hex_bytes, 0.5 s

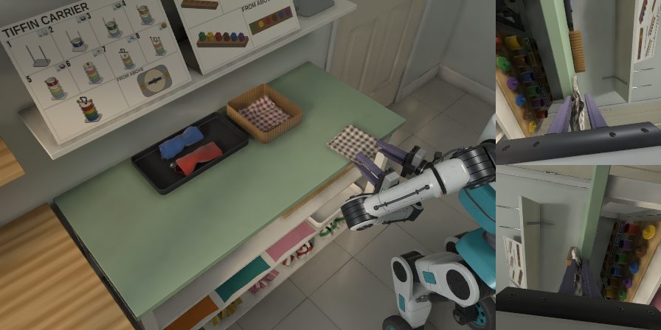R 502 1160 1160, -75 0 66, 0 100 0, 13. L 409 1150 1074, -51 0 86, 0 -100 0, 32. Base. Camera 1942, 0 74 67, 100 0 0

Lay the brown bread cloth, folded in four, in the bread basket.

8007FE7FC800800800F747FF7BE7FB800800800F03800800800
